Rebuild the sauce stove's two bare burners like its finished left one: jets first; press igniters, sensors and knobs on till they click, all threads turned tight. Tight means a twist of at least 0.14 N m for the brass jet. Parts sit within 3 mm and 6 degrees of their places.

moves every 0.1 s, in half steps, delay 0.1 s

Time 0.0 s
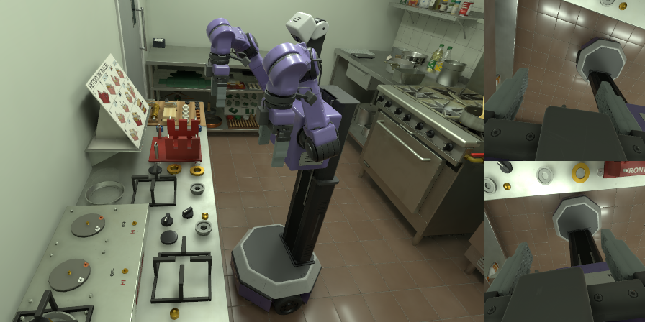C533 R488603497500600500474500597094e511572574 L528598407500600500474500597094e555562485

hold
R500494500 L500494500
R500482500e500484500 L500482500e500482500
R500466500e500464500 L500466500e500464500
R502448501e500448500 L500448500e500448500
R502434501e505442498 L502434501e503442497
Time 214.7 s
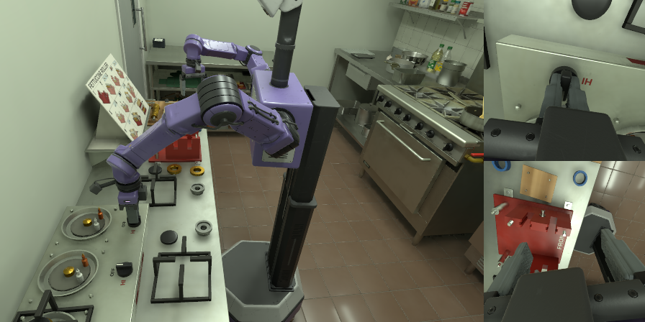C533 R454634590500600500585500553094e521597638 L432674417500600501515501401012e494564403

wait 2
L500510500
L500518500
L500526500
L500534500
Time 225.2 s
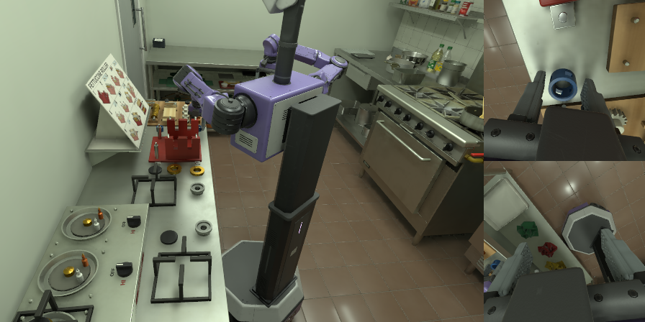C533 R545634636500600500597500476094e626597621 L458691608500600500402500519050e457598533

L503500499500500500460
L501500498500500500460
L500500500500500500466
hold
hold
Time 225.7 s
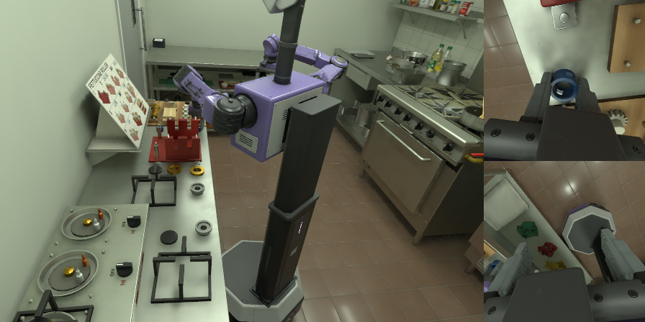C533 R545634636500600500597500476094e626597621 L458691608500600500402500519034e457598533

hold
L500482500
L500460500
L500428500
L501404498
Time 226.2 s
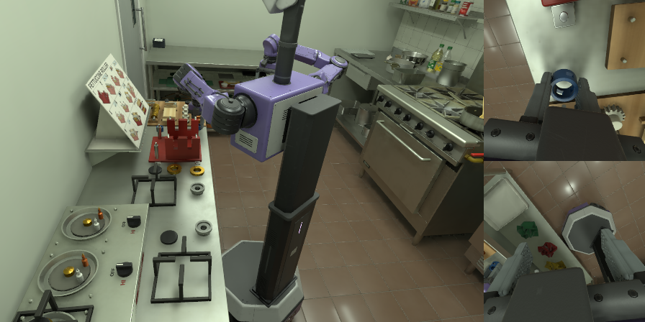C533 R545634636500600500597500476094e626597621 L458687608500600500402500519034e457597533

L501384498
L501374498
L500370500
L500372500
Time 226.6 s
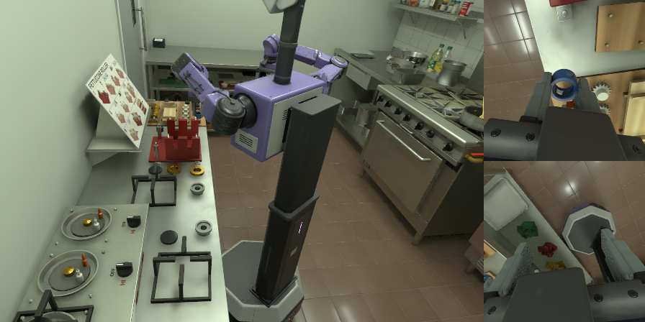C533 R545634635500600500597500476094e626597621 L458668608499600500402499519034e456586529

L500378500
L500388500
L500410500
L500432500
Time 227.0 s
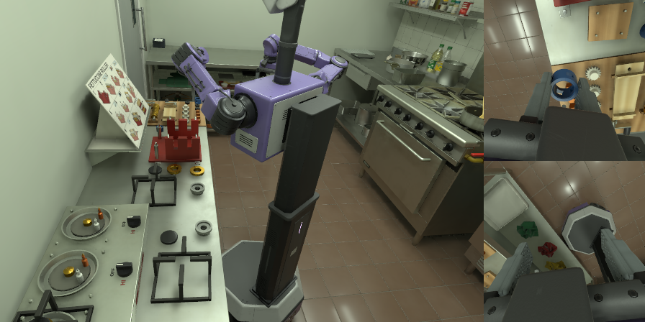C533 R545634636500600500597500476094e626597621 L458649608500600500402500519034e457577526

L498462499
hold
hold
hold
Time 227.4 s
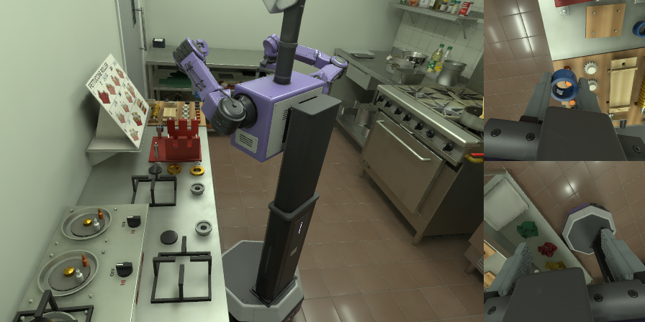C533 R545634636500600500597500476094e626597621 L458642608500600500402500519034e459574525

hold
L501498498 B500500506
B500500518
B500500533
R494500498 L497500497 B500500546
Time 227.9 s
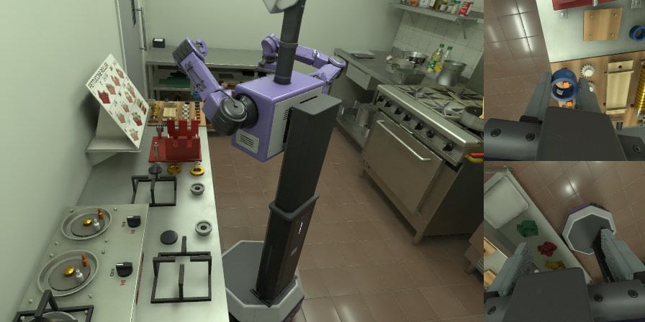C533 R541634635499600500598500479094e624597622 L455642605499600500401499516034e458574523

L495500496 B500500557
L495500496 B500500566
B500500573
R499498497 B500500578
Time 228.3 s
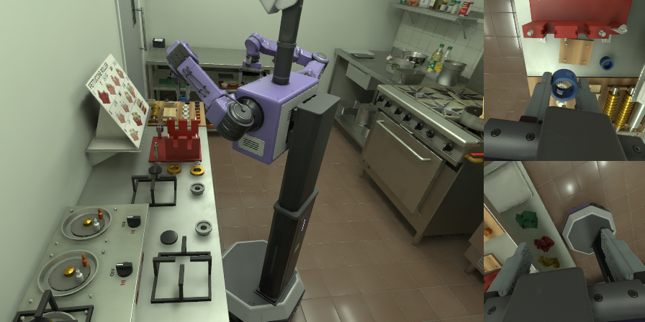C533 R516635630500600500600500498094e598596634 L437642584500600500400500497034e456573503

B500500581
B500500581
B500500579
B500500574
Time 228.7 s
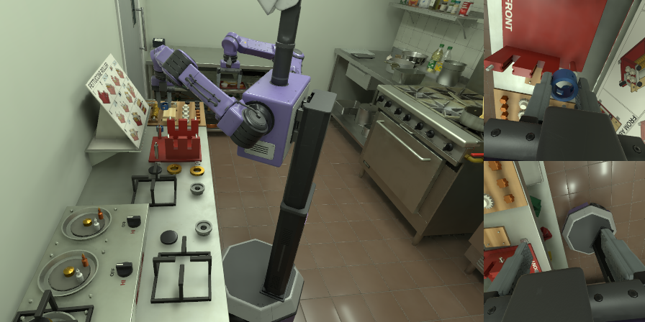C533 R488634618500600500598500521094e568596641 L422642555500600500403500474034e459573481

B500500567
B500500557
B500500547
R503500503 B500500534
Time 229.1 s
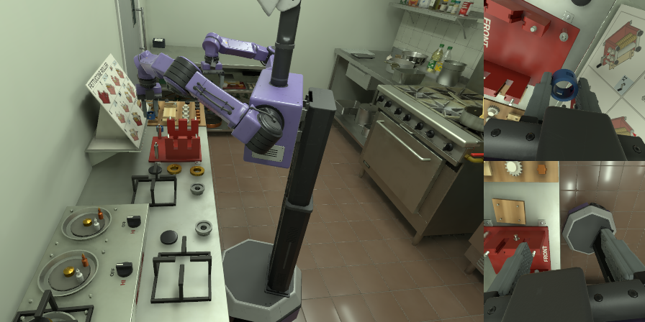C533 R472634606500600500593500536094e549596641 L416642534500600500409500459034e464573468

L501500503 B500500521
R503500503
R503500503 L502498505
hold
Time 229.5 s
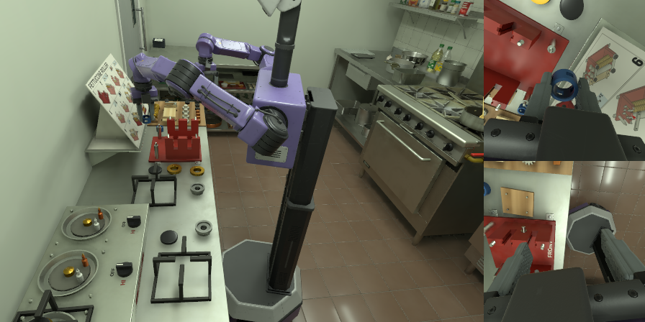C533 R466634602500600500591500541094e539596641 L415642527500600500411500454034e467574462

hold
hold
L501500498
hold
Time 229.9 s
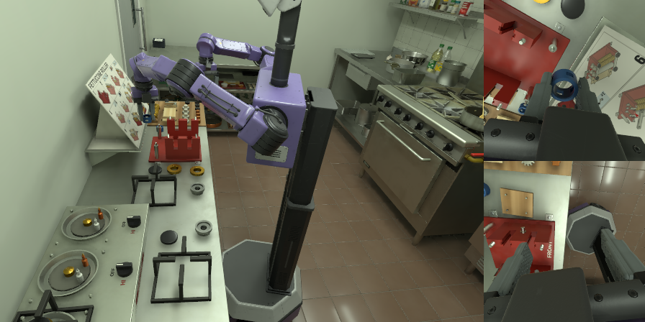C533 R467634603500600500591500541094e540597641 L415642528500600500411500455034e467574463

hold
L500492483500496500500
L499486463500490500500
L498484450500480500500
L497490445500470500500
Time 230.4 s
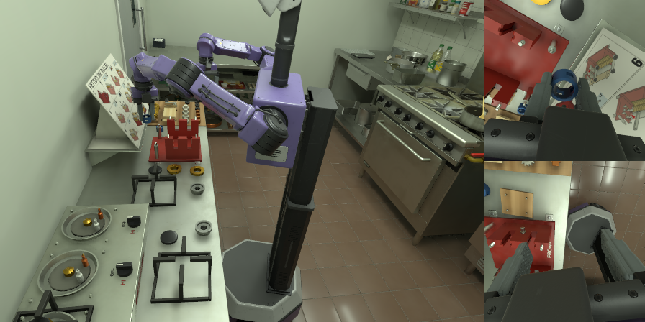C533 R467634603500600500591500541094e540597641 L415641526500600500412500453034e467572461

L497496452500460500500
L497500458500456500500
L500500461500452500500
L499502459500452500500
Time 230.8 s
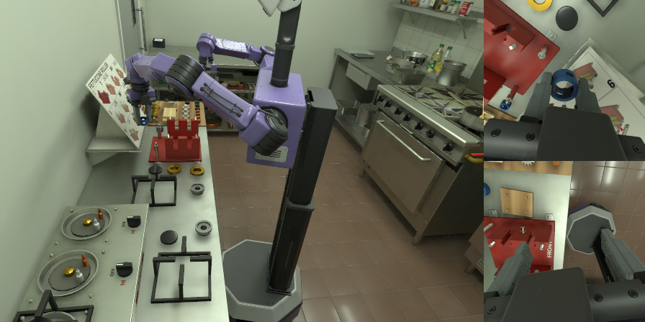C533 R467634603500600500591500541094e540597641 L415640517500600500425500434034e468567454

L500502455500452500500
L499502452500452500500
L498504450500452500500
L498504450498452499500
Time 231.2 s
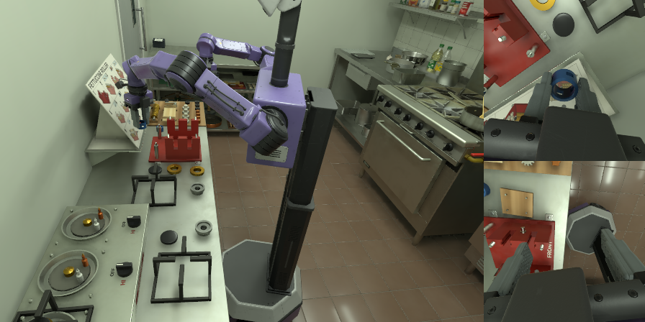C533 R467634603500600500591500541094e540597641 L414640510500600500443500418034e470565451

L496504447498452499500
L497506445500452500500
L497506441500452500500
L497506439500452500500
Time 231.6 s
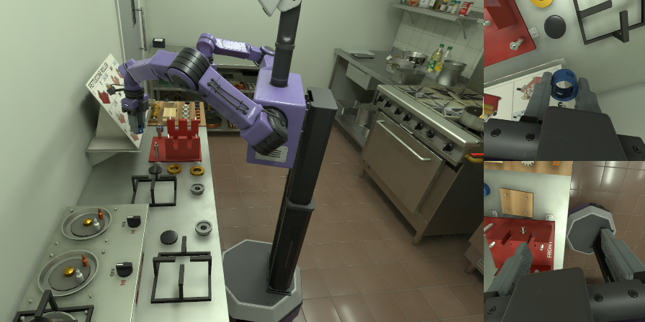C533 R467634603500600500591500541094e540597641 L414641502500600500468499405034e472562447

L497506439500452500500
L497506439500452500500
L497506441500452500500
L499506442500452500500
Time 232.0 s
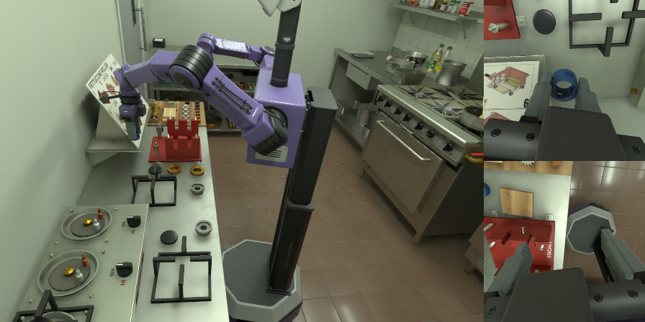C533 R467634603500600500591500541094e540597641 L413643491500600500500500400034e475558441

L497506439500452500500
L497506439500452500500
L497506439498452499500
L497506441498452499500
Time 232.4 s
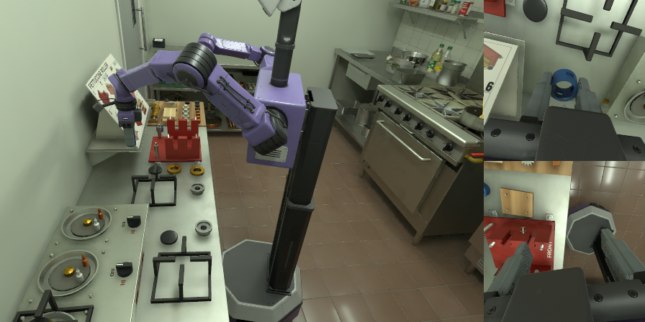C533 R467634603500600500591500541094e540597641 L412644482500600500524500403034e477557438

L497508441498452499500
L497506441500452500500
L499506440500452500500
L499506440500452500500
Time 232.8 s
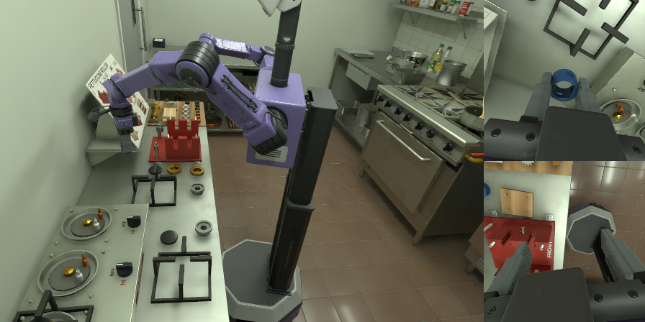C533 R467634603500600500591500541094e540597641 L412645472500600500550500413034e479555435

L497506439500454500500
L497506441500452500500
L497508441500452500500
L497506441500452500500
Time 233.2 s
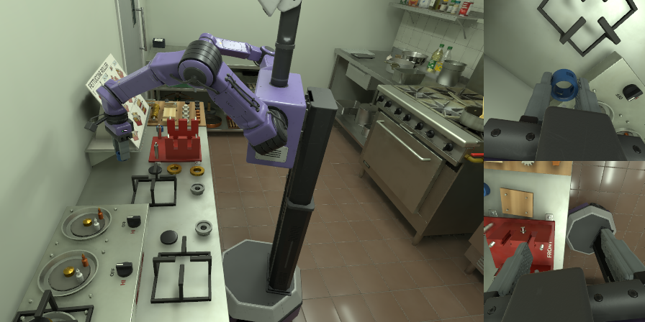C533 R467634603500600500591500541094e540597641 L411646462500600500572500430034e481554433

L497506439500452500500
L497506439500452500500
L497508439498452499500
L497506441498452499500
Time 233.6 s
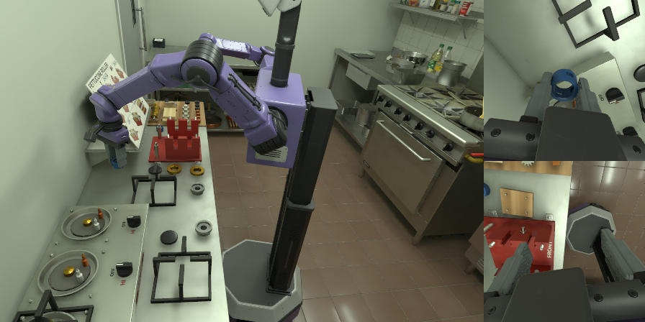C533 R467634603500600500591500541094e540597641 L411647452500600500588500453034e482553431

L497506441500452500500
L497506441499452502500
L497506439499452502500
L499506442500452500500
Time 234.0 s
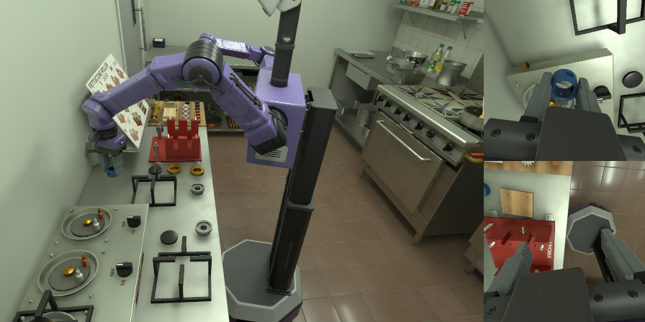C533 R467634603500600500591500541094e540597641 L410649442500600500598500479034e482553429

L497506441500452500500
L497506441500452500500
L497508439498452499500
L497506439498452499500
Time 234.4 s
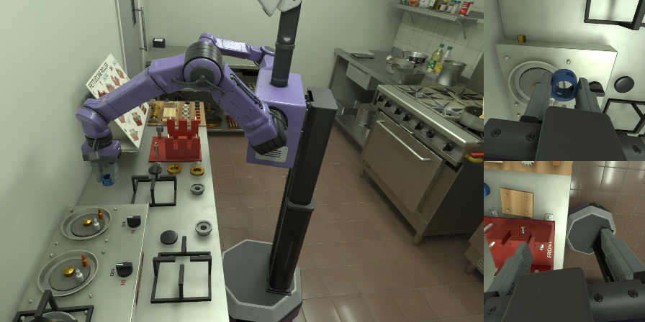C533 R467634603500600500591500541094e540597641 L409650432500600500600500507034e482553428

L497506441500452500500
L497506441500452500500
L497508441500452500500
L499508440500452500500
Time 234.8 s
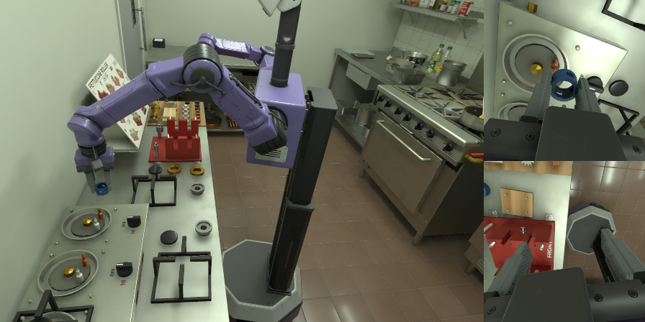C533 R467634603500600500591500541094e540597641 L409651422500600500594500534034e482555427

L497506439499452502500
L497506441499452502500
L497506441498452499500
L497506441500452500500
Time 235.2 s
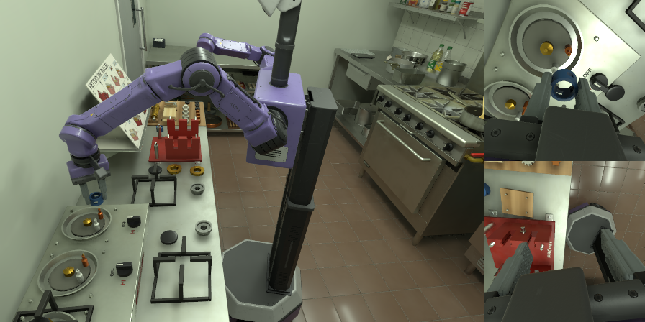C533 R467634603500600500591500541094e540597641 L408652412500600500581500559034e481556425

L499506442500454500500
L497506439500454500500
L497508439500452500500
L497508439500452500500
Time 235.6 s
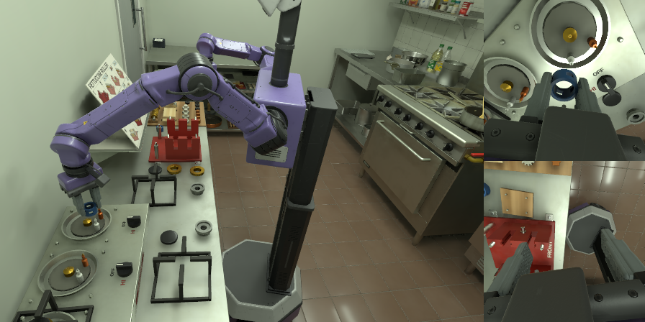C533 R467634603500600500591500541094e540597641 L408653403500600500562500578034e479559423

L499508442500452500500
L498506444498452499500
L497506445497452501500
L498508448499452502500
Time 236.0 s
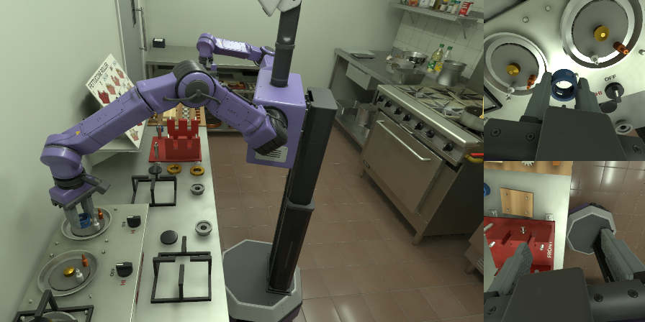C533 R467634603500600500591500541094e540597641 L407655393500600500538500593034e477563421

L498508450499452502500
L498510454500452500500
L497510456500452500500
L499512459500452500500
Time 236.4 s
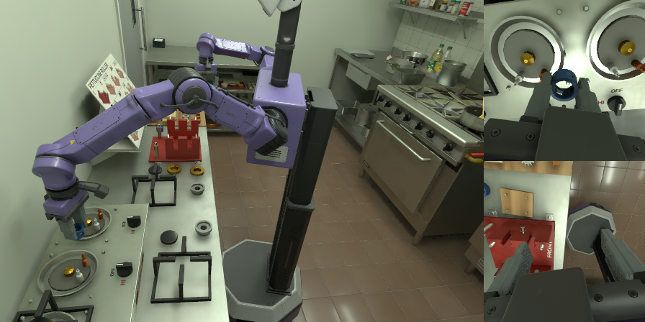C533 R467634603500600500591500541094e540597641 L407656384500600500511500599034e475566419

L498510461500452500500
L498512461500452500500
L499522452500456500500
L498534444500460500500
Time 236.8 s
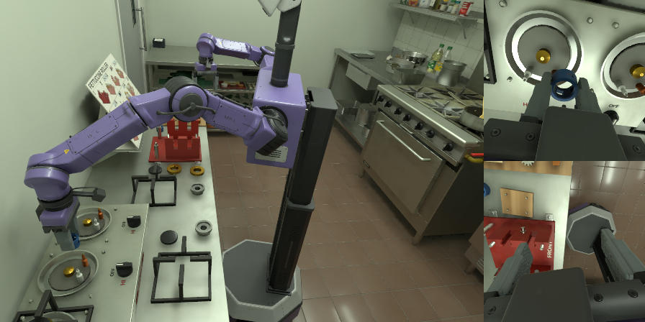C533 R467634603500600500591500541094e540597641 L406658377500600500479500598034e472572416

L498542450500468500500
L497544463499476502500
L499530480499486502500
hold
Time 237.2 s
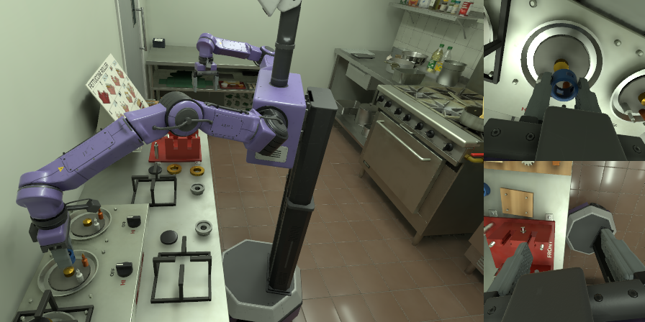C533 R467634602500600500591500541094e540597641 L406664369500600500463500593034e470579413

L500502500
hold
hold
L500500500
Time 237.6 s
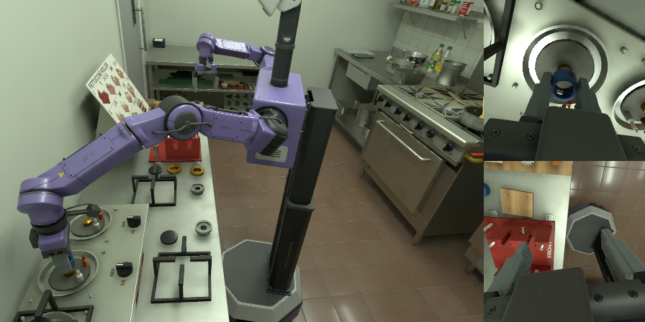C533 R467634603500600500591500541094e540597641 L406666368500600500460500592034e470581413

L500504500
L500508500
L499514502501500498500
L499520502
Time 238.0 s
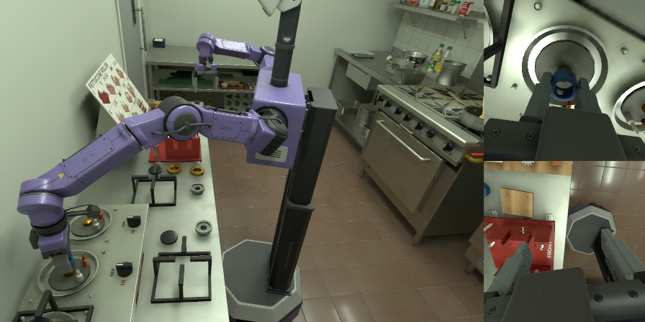C533 R467634603500600500591500541094e540597641 L405667368500600500460500592034e470581413

L500524500
L500524500
L500522500
L502522501
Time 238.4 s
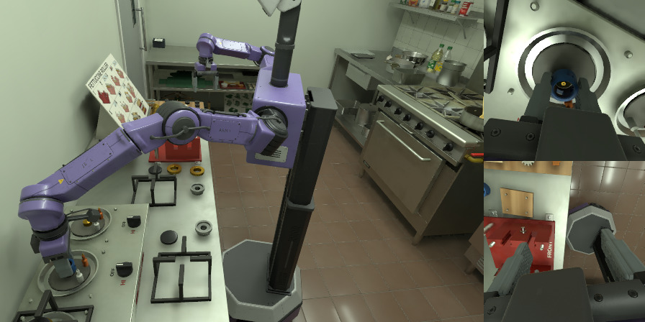C533 R467634603500600500591500541094e540597641 L405671368501600500460500592034e469584412

L502518501
hold
hold
hold
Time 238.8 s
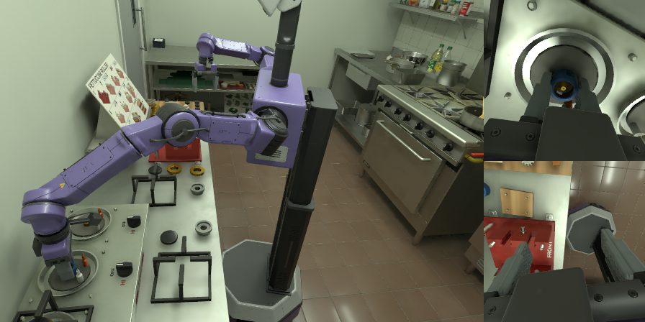C533 R467634603500600500591500541094e540597641 L405674369500600500460500592034e469585412

L500502500500500500500
L500502500500500500516
hold
hold
hold
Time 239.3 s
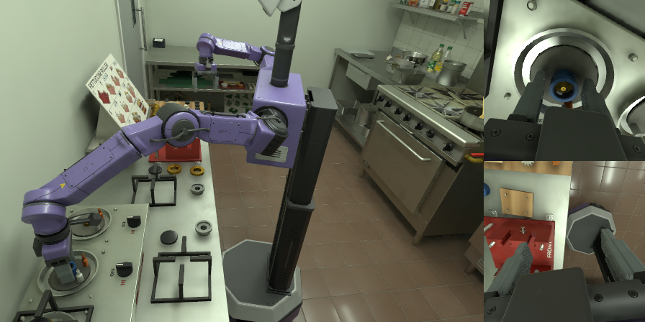C533 R467634603500600500591500541094e540597641 L405674369500600500460500592050e469585412

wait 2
L500480500
L500456500
L501422503500498500500
L505396508499496502500
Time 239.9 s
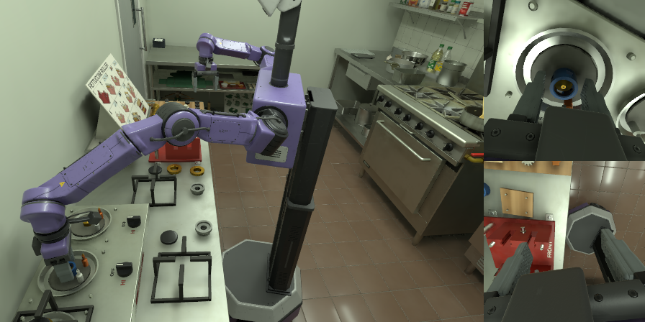C533 R467634603500600500591500541094e540597641 L405671368500600500460500592050e469584412

L510380523499494502500
L520378544499494502500
L529396571497490501500
L539418594497488503500e546390577
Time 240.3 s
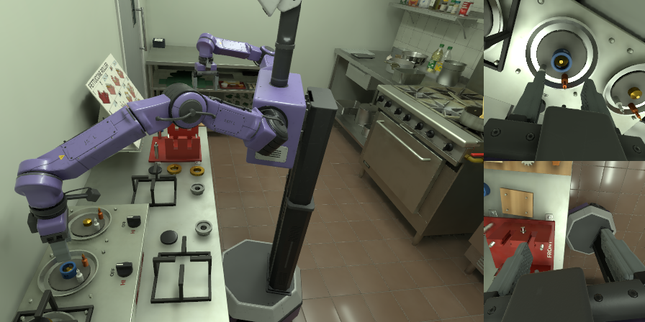C533 R467634603500600500591500541094e540597641 L407654372499600500458500591050e474571415

L547448612497486503500e547400591
L555474619497486503500e549412596
L558494625499486504500e548430593
L557508626499488504500
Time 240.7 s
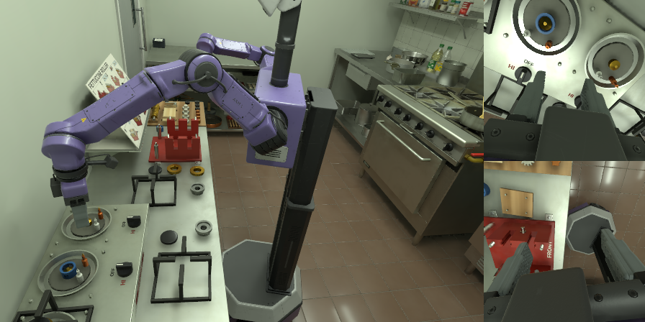C533 R467634603500600500591500541094e540596641 L414643388497600497452501588050e482554429

L557514626499488504500
L557516626499488502500
L556516628499488502500
L555516626499488502500
